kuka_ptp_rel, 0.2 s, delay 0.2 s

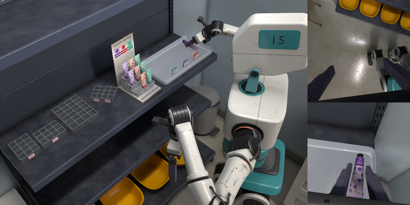R joints 138 104 -122 119 -123 75 44, 459 -561 1023, 63 -32 -71, -45 -89 0, 36. L joints 139 79 -98 127 -56 115 -124, 269 331 1106, 0 0 -100, 0 -100 0, 128. Torso joints 342. Base. Camera 93 974 2079, 27 -66 -70, -94 -33 -4

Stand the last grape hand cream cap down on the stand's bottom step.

R: PTP_REL {A1 0.05, A2 -0.08, A3 0.22, A4 -0.01, A5 0.18, A6 0.22, A7 -0.07}
R: GRIP(19.6)
